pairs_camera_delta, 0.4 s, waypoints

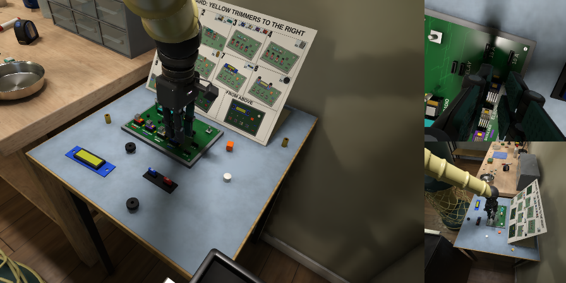R -79 -27 638, -8 71 70, -55 55 -62, 18. Base. Camera 494, 9 -71 -70

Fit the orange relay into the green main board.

position x=+59 y=-2 z=+3 rotation rx=-2.8 ry=+23.0 rz=+22.5 | base forward=+0 left=+0 turn_left=+0.0
